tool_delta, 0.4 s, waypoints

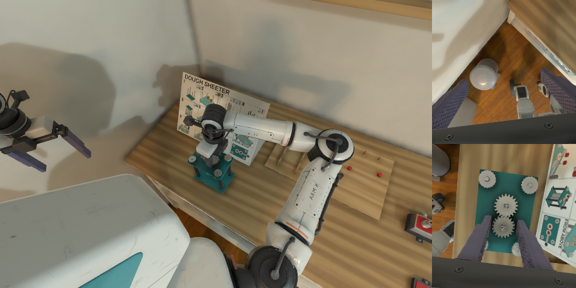R -81 708 397, -12 99 8, 55 0 84, 45. L -523 542 322, 0 100 0, 95 0 30, 128. Base. Camera 890, -8 84 54, 100 10 0

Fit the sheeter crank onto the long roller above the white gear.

R469523474500500502497 L500500500 B500500500
